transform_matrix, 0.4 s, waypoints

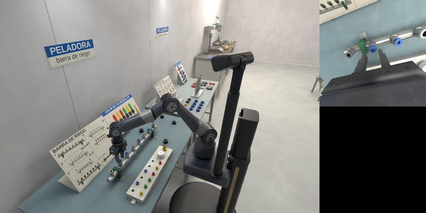R 507 367 129, 0 0 -100, 0 -100 0, 35. Base. Camera -69 985 925, 38 -80 -47, -90 -43 -1
matrix: 1.000 0.000 0.003 0.507 -0.001 -1.000 0.004 0.367 0.003 -0.004 -1.000 0.129; gripper: 0.035
base: 0.000 0.000 0.000

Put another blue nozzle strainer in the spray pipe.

matrix: 1.000 0.000 0.000 0.430 0.000 -1.000 0.000 0.392 0.000 0.000 -1.000 0.114
